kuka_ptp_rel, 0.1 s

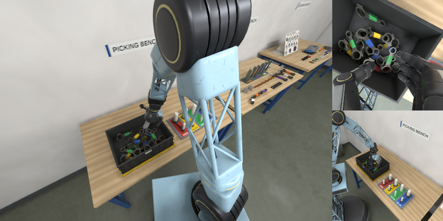R joints -34 20 -15 129 32 27 35, 531 220 969, 6 19 -98, 73 -68 -8, 65, tips 0 -45 176, 30 43 178, 0 43 178, -30 42 178. Torso joints 519. Base. Camera 19 192 1669, 67 -10 -73, -15 -99 0

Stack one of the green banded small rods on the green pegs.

PTP_REL {A1 0.48, A2 -0.17, A3 0.11, A4 0.53, A5 1.51, A6 -0.40, A7 1.13}
